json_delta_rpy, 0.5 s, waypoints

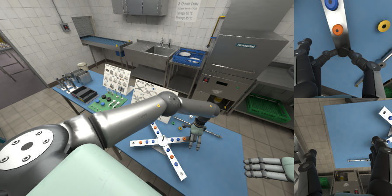R 396 -324 335, 0 0 -100, 0 100 0, 126, tips 0 -75 145, 23 74 147, 0 74 147, -23 74 147. L 568 -80 86, -10 -4 -99, 94 32 -11, 22, tips 0 20 144, 23 -78 145, 0 -20 146, -23 -81 143. Base. Head 30 43. Camera 126 39 786, 63 37 -69, 50 -86 0

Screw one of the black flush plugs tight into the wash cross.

{"right": {"position": {"x": 0.4, "y": 0.0, "z": -0.1}, "rotation": {"roll": -0.1, "pitch": -0.1, "yaw": -0.1}, "thumb": {"thumb_x": 0.0, "thumb_y": 0.1, "thumb_z": 0.0}, "index": {"index_x": 0.0, "index_y": -0.1, "index_z": 0.0}, "middle": {"middle_x": 0.0, "middle_y": -0.1, "middle_z": 0.0}, "ring": {"ring_x": 0.0, "ring_y": -0.1, "ring_z": 0.0}}, "left": {"position": {"x": 1.3, "y": -2.1, "z": 1.1}, "rotation": {"roll": 0.0, "pitch": -0.6, "yaw": -15.2}, "grip": 0.18, "thumb": {"thumb_x": 0.0, "thumb_y": 1.2, "thumb_z": 0.1}, "index": {"index_x": 0.0, "index_y": -0.3, "index_z": 0.0}, "middle": {"middle_x": 0.0, "middle_y": -0.8, "middle_z": -0.6}, "ring": {"ring_x": 0.0, "ring_y": -0.4, "ring_z": -0.1}}, "base": {"forward": 0.3, "left": 0.3, "turn_left": 0.0}}
